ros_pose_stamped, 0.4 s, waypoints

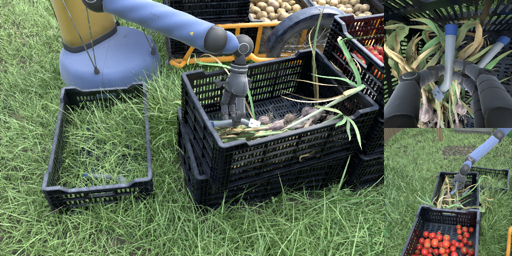R 934 -236 378, 19 -33 -92, -77 53 -35, 15, tips 0 -18 176, 15 20 178, -15 20 178. Camera 1357 -1058 1251, -42 57 -71, 79 61 2
pose: {position: {x: 0.9342, y: -0.2359, z: 0.3785}, orientation: {x: -0.443, y: 0.875, z: -0.194, w: 0.008}}
gripper: {position: 0.0154}
thumb: {thumb_x: 0.0000, thumb_y: -0.0181, thumb_z: 0.1756}
index: {index_x: 0.0152, index_y: 0.0197, index_z: 0.1779}
middle: {middle_x: -0.0152, middle_y: 0.0198, middle_z: 0.1778}

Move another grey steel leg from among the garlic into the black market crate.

pose: {position: {x: 0.9340, y: -0.2361, z: 0.3941}, orientation: {x: -0.443, y: 0.875, z: -0.194, w: 0.007}}
gripper: {position: 0.0005}
thumb: {thumb_x: 0.0000, thumb_y: 0.0004, thumb_z: 0.1676}
index: {index_x: 0.0152, index_y: 0.0031, index_z: 0.1718}
middle: {middle_x: -0.0152, middle_y: 0.0043, middle_z: 0.1723}
